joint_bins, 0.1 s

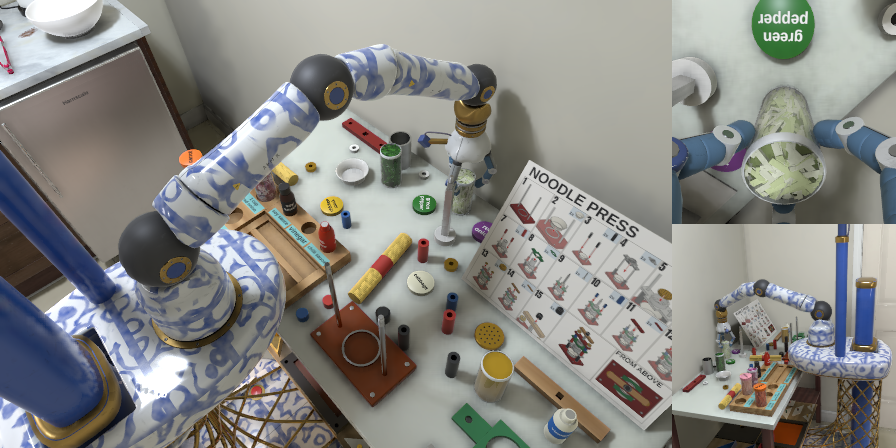R joints 0 64 -14 55 14 62 -24, 676 -71 91, 0 -1 -100, 98 19 0, 46, tips 0 -31 146, 27 16 146, -27 15 146. Torso joints 565. Base. Camera 41 -524 878, 34 54 -77, 77 -63 -10

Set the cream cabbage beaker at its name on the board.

128 125 128 128 127 131 128 55 128 128 128 128 128 128 128 128 128 128 128 128 128
